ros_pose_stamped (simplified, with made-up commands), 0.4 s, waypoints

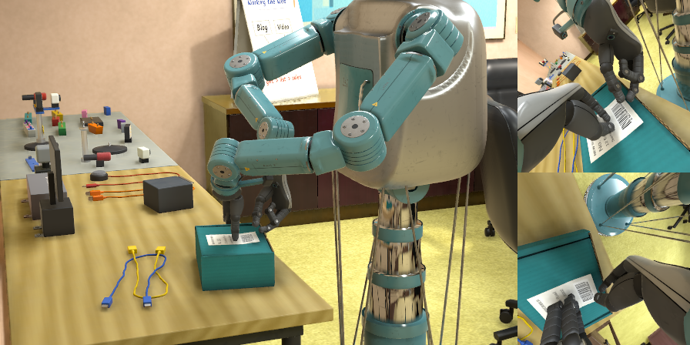R 394 103 885, 69 49 -54, -65 7 -76, 0, tips 16 41 123, 16 60 123, 7 45 63. L 451 102 870, -5 0 -100, 15 99 -1, 0, tips 15 -37 124, 16 -56 125, 6 -44 74. Base. Camera 889 1803 1416, -27 -93 -23, -96 28 -2
right_pose: {position: {x: 0.3937, y: 0.1031, z: 0.8854}, orientation: {x: -0.670, y: 0.567, z: -0.119, w: 0.465}}
right_gripper: {position: 0.0000}
right_thumb: {thumb_x: 0.0159, thumb_y: 0.0408, thumb_z: 0.1229}
right_index: {index_x: 0.0159, index_y: 0.0603, index_z: 0.1233}
right_middle: {middle_x: 0.0068, middle_y: 0.0451, middle_z: 0.0629}
left_pose: {position: {x: 0.4505, y: 0.1021, z: 0.8703}, orientation: {x: -0.077, y: -0.997, z: 0.003, w: 0.023}}
left_gripper: {position: 0.0000}
left_thumb: {thumb_x: 0.0153, thumb_y: -0.0365, thumb_z: 0.1241}
left_index: {index_x: 0.0160, index_y: -0.0561, index_z: 0.1253}
left_middle: {middle_x: 0.0064, middle_y: -0.0437, middle_z: 0.0741}
base: {forward: 0.0000, left: 0.0000, turn_left: 0.000}

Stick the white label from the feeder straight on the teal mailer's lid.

right_pose: {position: {x: 0.3954, y: 0.1026, z: 0.8848}, orientation: {x: -0.670, y: 0.568, z: -0.119, w: 0.464}}
right_gripper: {position: 0.0055}
right_thumb: {thumb_x: 0.0148, thumb_y: 0.0321, thumb_z: 0.1241}
right_index: {index_x: 0.0159, index_y: 0.0613, index_z: 0.1253}
right_middle: {middle_x: 0.0058, middle_y: 0.0449, middle_z: 0.0702}
left_pose: {position: {x: 0.4498, y: 0.1027, z: 0.8623}, orientation: {x: -0.079, y: -0.997, z: 0.003, w: 0.024}}
left_gripper: {position: 0.0007}
left_thumb: {thumb_x: 0.0115, thumb_y: -0.0356, thumb_z: 0.1242}
left_index: {index_x: 0.0151, index_y: -0.0599, index_z: 0.1263}
left_middle: {middle_x: 0.0063, middle_y: -0.0437, middle_z: 0.0741}
base: {forward: 0.0002, left: 0.0000, turn_left: 0.000}
